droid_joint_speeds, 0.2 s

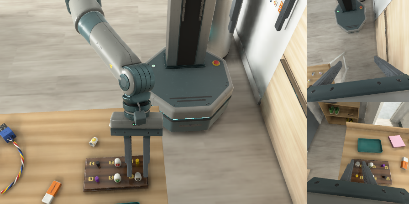R joints 86 33 -92 64 67 -60 -137, 893 -308 51, 53 -4 -85, -8 -100 0, 31. L joints 97 21 -71 100 101 -109 83, 556 52 249, 0 0 -100, 0 100 0, 128. Torso joints 636. Camera 1224 -287 797, -60 4 -80, 6 100 0

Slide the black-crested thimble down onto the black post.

[-0.04, 0.00, 0.00, 0.00, -0.03, 0.03, 0.03, 0.75, 0.00, 0.00, 0.00, 0.00, 0.00, 0.00, 0.00, 0.00, 0.000]
